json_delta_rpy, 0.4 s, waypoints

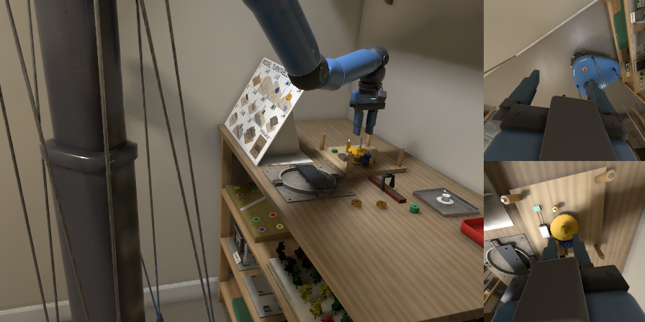R 597 -423 969, 0 0 -100, 64 -77 0, 33. L 338 416 974, 0 0 -100, 0 -100 0, 94. Base. Camera -678 -551 1367, 85 36 -39, 40 -92 4

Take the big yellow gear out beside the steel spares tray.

{"right": {"position": {"x": 1.4, "y": -0.2, "z": -56.7}, "rotation": {"roll": 0.0, "pitch": -0.1, "yaw": 0.0}}, "left": {"position": {"x": -0.3, "y": 0.2, "z": 0.0}}, "base": {"forward": -0.1, "left": 0.0, "turn_left": 0.0}}
